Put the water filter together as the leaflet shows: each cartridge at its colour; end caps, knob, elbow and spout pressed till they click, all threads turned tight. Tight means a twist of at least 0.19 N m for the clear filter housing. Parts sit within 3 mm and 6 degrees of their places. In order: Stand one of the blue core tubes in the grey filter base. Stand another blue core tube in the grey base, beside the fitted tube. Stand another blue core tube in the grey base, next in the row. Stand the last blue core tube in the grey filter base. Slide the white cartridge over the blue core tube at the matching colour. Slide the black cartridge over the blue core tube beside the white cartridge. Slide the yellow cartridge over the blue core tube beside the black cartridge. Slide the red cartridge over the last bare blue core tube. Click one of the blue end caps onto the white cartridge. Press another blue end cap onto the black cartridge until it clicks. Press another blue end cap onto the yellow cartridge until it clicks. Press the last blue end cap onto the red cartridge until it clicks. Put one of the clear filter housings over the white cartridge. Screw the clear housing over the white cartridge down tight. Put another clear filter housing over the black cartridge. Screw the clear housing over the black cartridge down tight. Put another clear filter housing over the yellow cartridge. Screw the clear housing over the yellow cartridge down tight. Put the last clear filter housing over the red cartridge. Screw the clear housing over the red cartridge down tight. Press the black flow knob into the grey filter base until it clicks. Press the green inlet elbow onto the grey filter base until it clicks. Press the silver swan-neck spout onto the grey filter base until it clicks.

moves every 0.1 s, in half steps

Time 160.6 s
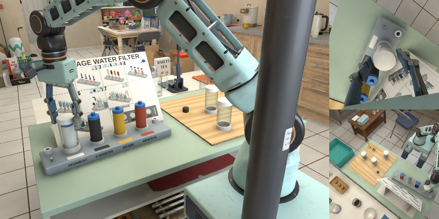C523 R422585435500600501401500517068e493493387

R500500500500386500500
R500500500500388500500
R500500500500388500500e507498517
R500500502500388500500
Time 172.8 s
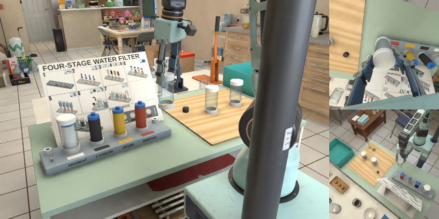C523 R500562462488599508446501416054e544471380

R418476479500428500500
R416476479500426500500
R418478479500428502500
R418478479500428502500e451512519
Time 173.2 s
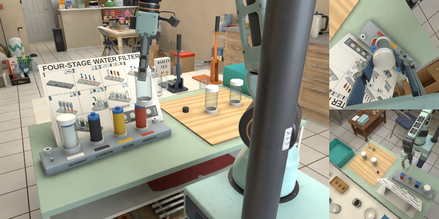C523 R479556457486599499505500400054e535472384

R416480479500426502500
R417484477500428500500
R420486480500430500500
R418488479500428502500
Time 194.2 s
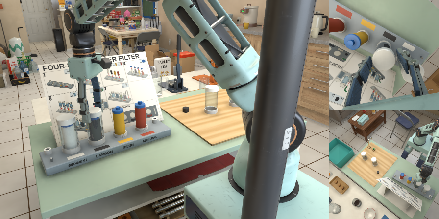C523 R440585446500600500483500401068e497489385

R502498500500392500500
R500500500500392500500
R498500500500394500500e512496512
R500500500500396500500
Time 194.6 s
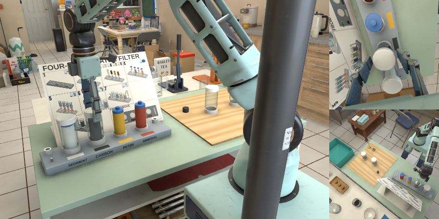C523 R440585446501600500560500420068e501488389

R500500500500394500500
R500500500500394500500
R500500500500396500500
R500500500500398502500e512496512
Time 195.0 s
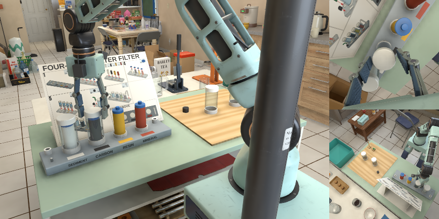C523 R440585446501600500599499489068e504487394

R502500500500406502500
R500500500502426500479
R500500500502456500500
hold
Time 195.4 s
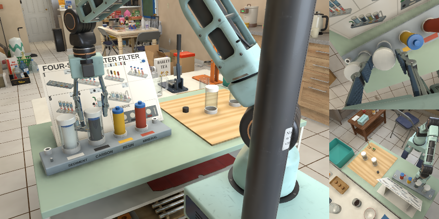C523 R440585446500600501594500534056e506486395

hold
hold
hold
R500500502500506500500
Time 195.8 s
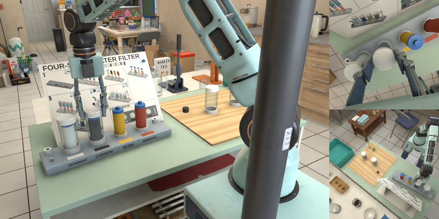C523 R440585446500600501594500533054e506486395

R500500502500534500490
R500500500498566500500
R500500500498590500500
R500500500500606500500
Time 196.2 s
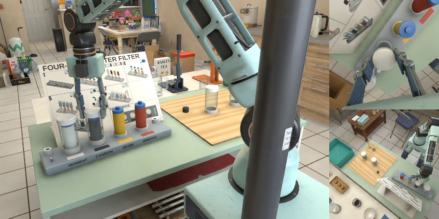C523 R440585446500600500598500479054e505486394

R502500500500614500500e481506479
R502500500500610500500
R502500500500614500500
R502500500498612500500
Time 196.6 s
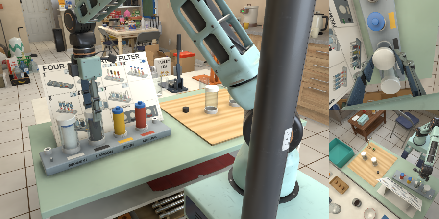C523 R440585446500600500547500412054e502487390

R502500500498612500500e479508481
R502502500498610500500
R500502500498614500500
R500502500498614500500
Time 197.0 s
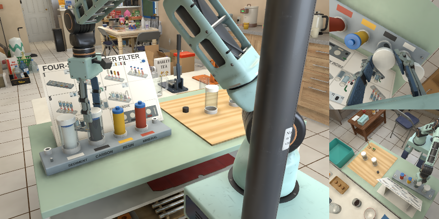C523 R440585446500600501465501406054e498489385

R502502500498612500500e479514481
R502502500498614500500
R502502500498612502500
R500502500498614502500
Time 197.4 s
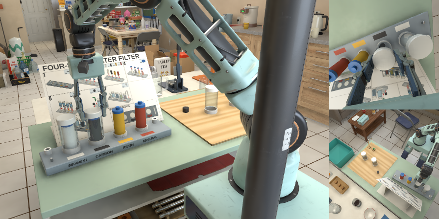C523 R440585447501600500406501466054e493492381

R500502500498614502500e477516478
R500502500498614502500
R500502500500612502500
R500502500500614502500e480518475
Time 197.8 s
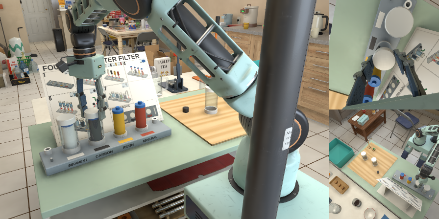C523 R440585447500600499413500549054e488495376

R500502500500616500500
R500502500502610500500
R500500498500594500490
R498500500498574498500
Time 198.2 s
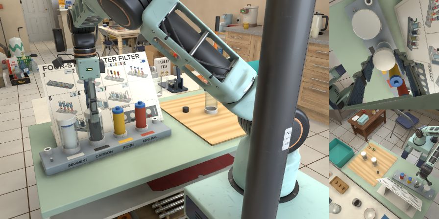C523 R440585446499600500463500593055e485499372

R502500500500560498500e482520487
R502500500500550498500
R498500500500530500500
R500500500500512500500
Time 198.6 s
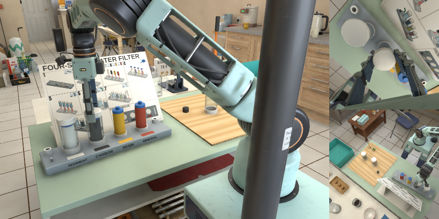C523 R440585446500600500495500600055e482502370

hold
hold
R502500500500504500513
hold
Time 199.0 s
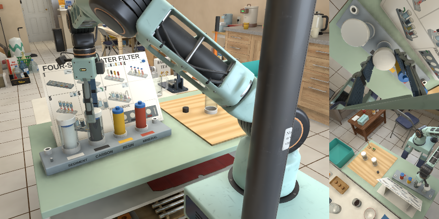C523 R440585447500600500496500600062e482502370

R500500500
hold
hold
hold
R502476500
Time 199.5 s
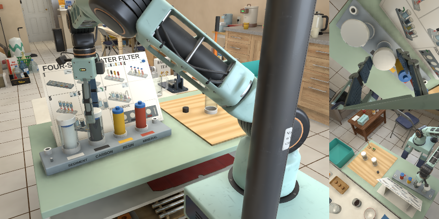C523 R440585447500600500497500600068e482502370

R509454505500498500500
R537446524500488498500
R567452541500478498500
R581466551500472498500e528472527
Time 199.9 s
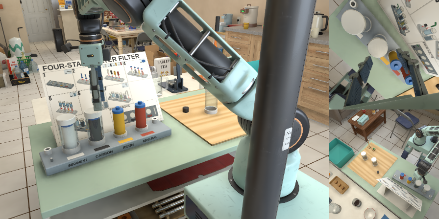C523 R446576450501600500491500600068e487497373

R587478554501470496503
R587488556501470496500
R588492556501472496505
R589496554501472496500
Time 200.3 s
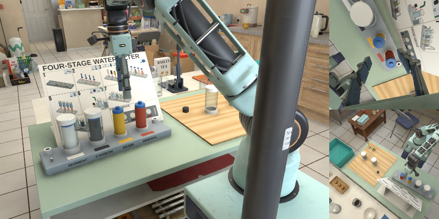C523 R467572463502600501467500594074e493492380

R587500554503470496500
R587500556503472496500e519490531
R588502556503472496504e519494535
R587504556503470496500e523494536
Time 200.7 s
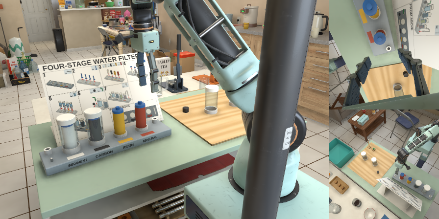C523 R487572476504600503446500584078e499489388

R589504554503470496500
R589506554503472496500
R587508556505472497500
R585508556505470497500
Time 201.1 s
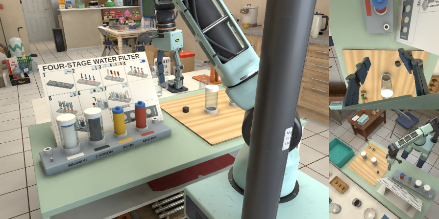C523 R504573486505600505431500572078e505488397

R588508556505470497503
R590510556505470497503
R585512554502472498500e525508546
R587514554504472499500e527512551
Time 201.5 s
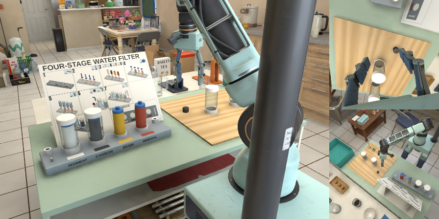C523 R525575500505600508415500552081e511489409

R585516554504472499500
R580516549504474499500
R574516548504476499500
R555516535504482499500
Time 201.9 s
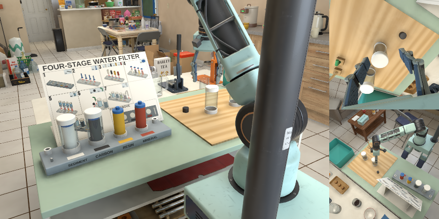C523 R543579511504599511406500534081e519492420

R537516522502488498500
R517508511502494498500
hold
hold
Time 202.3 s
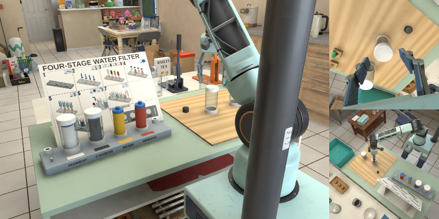C523 R548581514504599513404500528081e521493423

R500514500502500500500
R502530502
R502536500
R500534500
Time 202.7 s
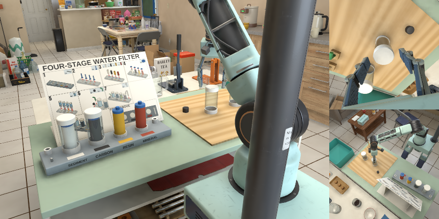C523 R548585514503599513404500528081e521494424

R500526500
R500518500
R500510500
hold
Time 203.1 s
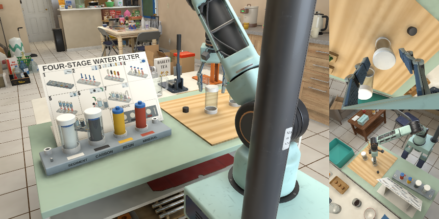C523 R548591514503599513404500528081e521495425

hold
R500500500500500500464
hold
hold
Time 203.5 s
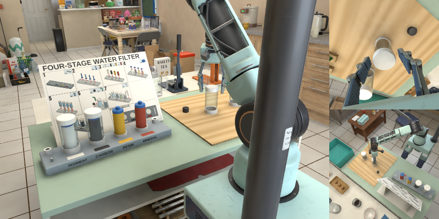C523 R548591514503599513404500528070e521495425

hold
hold
hold
hold
hold
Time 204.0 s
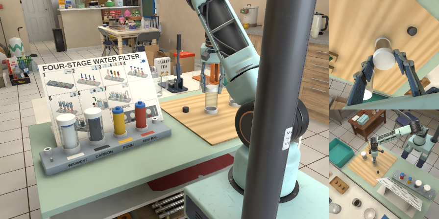C523 R548591514503599513404500528054e521495425

R493476495500492498500
R480454487500480500500e498480473
R458440473502458500500
R439444462500438500500
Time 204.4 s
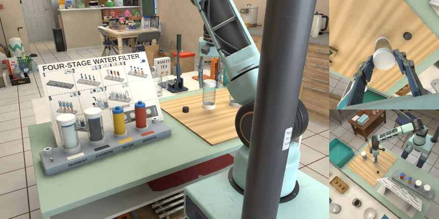C523 R543583511501599515401499511054e521490419

R430446457500426500500
R428454455498426500500
R426458456498426500500
R426460454498424500500
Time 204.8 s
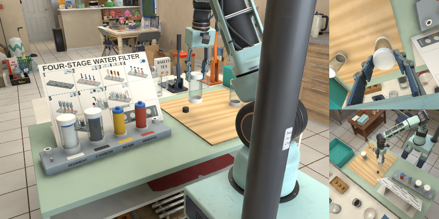C523 R530573503495599514407500463054e526482407

R428462455498424502500
R428464455498426502500
R428466456500426500500
R428468456500426500500
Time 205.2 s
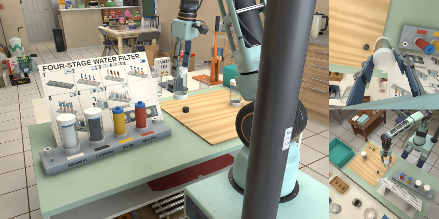C523 R512564492488599507449500414054e530478401

R428470455498426500500
R430472457498426502500e491500491
R426472454500424502500
R428474455500426500500
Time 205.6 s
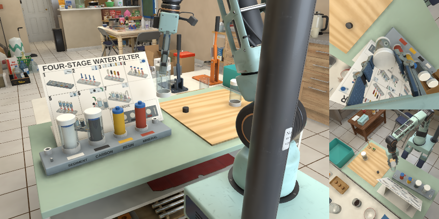C523 R496558482486599499504500400054e529477398

R428474455498424500500
R426476454498424500500
R428480455500424500500
R430482455500426502500
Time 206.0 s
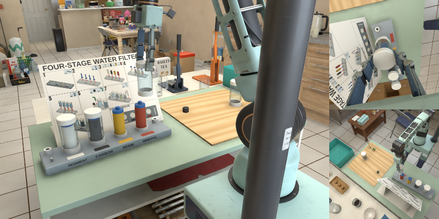C523 R480552472490599491558499419054e525479399

R430486455500426502500
R430492457500428500500
R432498457500430500500
R439506462498438500500
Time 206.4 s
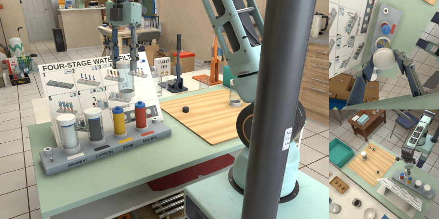C523 R465550462496599487593499462054e520481400

R458518473500456500500
R476526484500474502500
R491516493500488502500
hold
